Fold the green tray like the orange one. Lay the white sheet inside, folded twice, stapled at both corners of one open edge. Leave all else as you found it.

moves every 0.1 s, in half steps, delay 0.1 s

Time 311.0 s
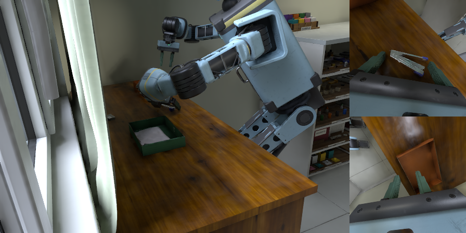C523 R483590643480598496404479481041e523559713 L484623574533571563589500454110e507565477

L495466490
L495460490
L497434492e501466487
L505410493497502501500e502450484
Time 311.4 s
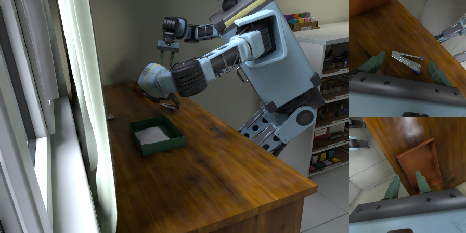C523 R483590643480598496404479481041e523559713 L483616572533571563589500454110e508562475

L519406477484502509500e505432481
L537418458470500516500
L552440441459500523500
L561454429452500525500
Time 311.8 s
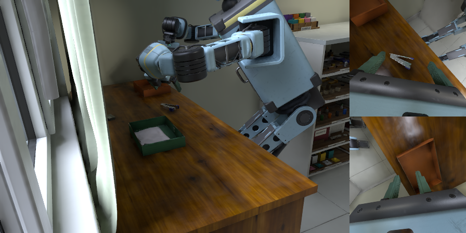C523 R482590643480598496404479481041e523559713 L487597567528579554589500454110e510548470

L566458422450500526500
L567458420450502526500e527432485
L565458420450502526500
L561460425453500523500
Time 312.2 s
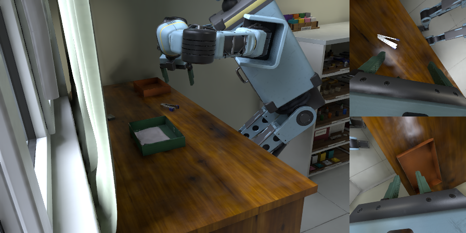C523 R482590643480598496404479481041e523559713 L501587552511597523588501453110e516534464

L537474452469500514500
L513492482
hold
L500500500498500499500
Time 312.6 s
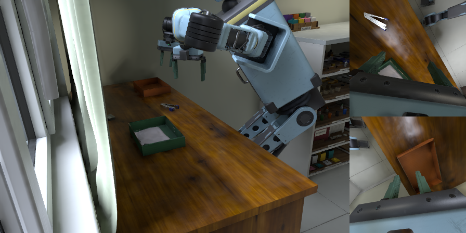C523 R483590643480598496404479481041e523560713 L509581541499600501588501453110e519527464

L500500500
hold
hold
hold
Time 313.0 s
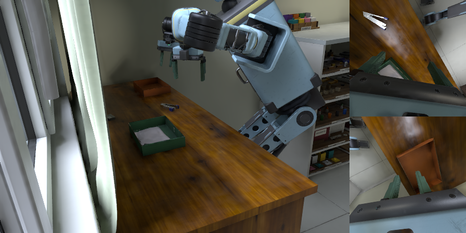C523 R483590643480598496404479481041e523560713 L509582541500600500589500453110e519526464

hold
hold
hold
hold
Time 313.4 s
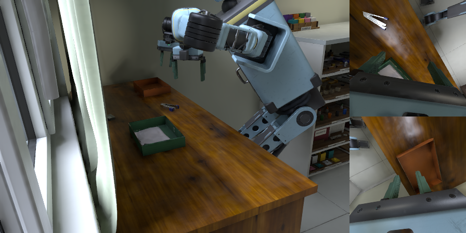C523 R483590643480598496404479481041e523560713 L509582541500600500588500453110e519527464

hold
hold
hold
hold
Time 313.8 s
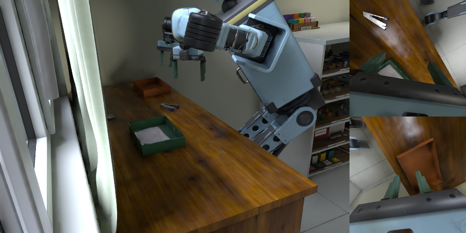C523 R483590643480598496404479481041e523560713 L509582541500600500588500453110e519527464

done
